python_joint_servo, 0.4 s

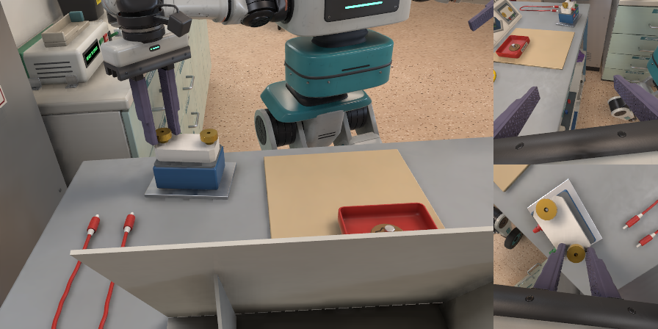R joints 128 79 -108 83 -85 110 -20, 399 -540 103, 0 0 -100, 41 -91 0, 36. L joints 74 48 -44 94 124 -87 141, 451 110 188, -9 -82 -56, -100 4 9, 128. Torso joints 240. Camera 1065 -589 449, -80 24 -55, 32 95 -6
right.servo_j([2.239, 1.373, -1.892, 1.456, -1.483, 1.917, -0.345])
right.gripper.move(0.036)
left.servo_j([1.297, 0.840, -0.775, 1.634, 2.171, -1.516, 2.467])
left.gripper.move(0.128)
torso.move(0.240)

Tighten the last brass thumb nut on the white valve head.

right.servo_j([2.185, 1.377, -1.827, 1.456, -1.495, 1.929, -1.216])
